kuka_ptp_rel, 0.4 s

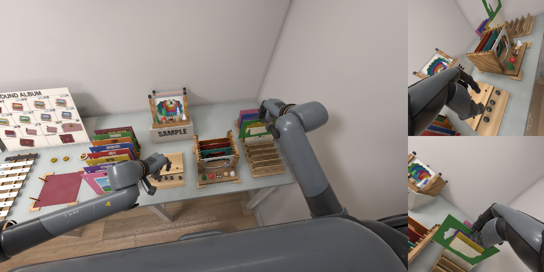R joints -9 25 -3 131 15 -69 16, 510 -300 286, 21 1 -98, 98 3 21, 0, tips 16 42 123, 24 54 125, 6 54 124, -13 41 58. L joints 15 65 -66 126 8 -42 51, 406 121 138, 0 -1 -100, -82 57 0, 12, tips 17 -26 123, 25 -67 124, 6 -43 74, -13 -40 66. Torso joints 832. Base. Head -8 55. Camera 121 -10 776, 57 -8 -82, -14 -99 0

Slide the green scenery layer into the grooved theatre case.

R: PTP_REL {A1 -1.56, A2 -5.63, A3 -14.86, A4 5.19, A5 -16.76, A6 -3.85, A7 7.58}
